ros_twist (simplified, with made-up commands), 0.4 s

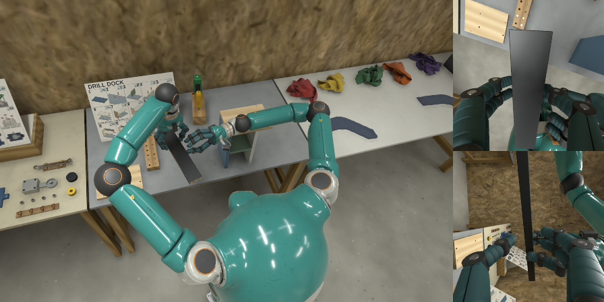R 418 50 358, 1 100 -2, -6 2 100, 39, tips 0 -29 145, 12 28 147, -12 27 146. L 463 97 369, 0 1 -100, -1 -100 -1, 44, tips 0 30 145, 12 -31 146, -12 -31 146. Base. Camera -170 329 1235, 47 -36 -81, -53 -84 7

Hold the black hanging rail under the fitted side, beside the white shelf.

right_twist: {linear: {x: 0.002, y: 0.094, z: -0.002}, angular: {x: -0.01, y: -0.05, z: 0.01}}
right_gripper: {position: 0.040}
right_thumb: {thumb_x: 0.000, thumb_y: 0.000, thumb_z: 0.000}
right_index: {index_x: 0.000, index_y: 0.000, index_z: 0.000}
right_middle: {middle_x: 0.000, middle_y: 0.000, middle_z: 0.000}
left_twist: {linear: {x: 0.000, y: 0.000, z: 0.000}, angular: {x: 0.00, y: 0.00, z: 0.00}}
left_gripper: {position: 0.029}
left_thumb: {thumb_x: 0.000, thumb_y: 0.000, thumb_z: 0.000}
left_index: {index_x: 0.000, index_y: 0.000, index_z: 0.000}
left_middle: {middle_x: 0.000, middle_y: 0.000, middle_z: 0.000}
cmd_vel: {linear: {x: 0.000, y: 0.000}, angular: {z: 0.000}}
